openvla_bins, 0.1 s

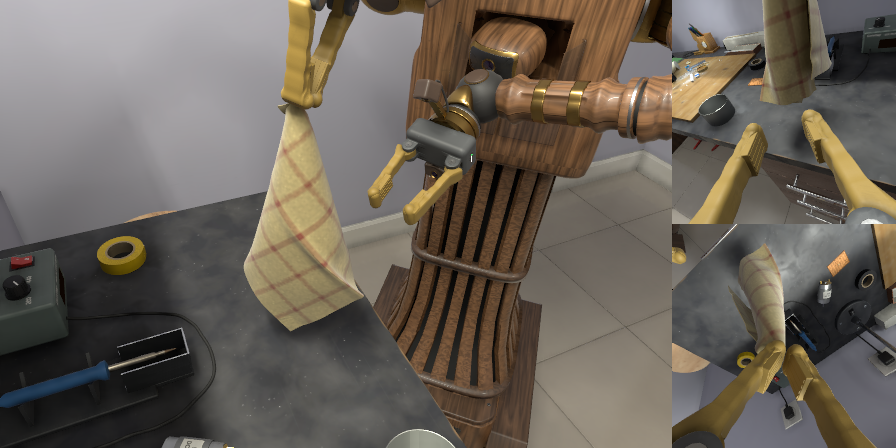R -29 -119 470, -27 87 42, -43 28 -86, 1. L 74 -28 644, -60 71 -37, -77 -41 49, 36. Camera 1261, 2 -79 -62

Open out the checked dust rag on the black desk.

129 128 129 128 142 132 7 127 127 129 128 127 128 92
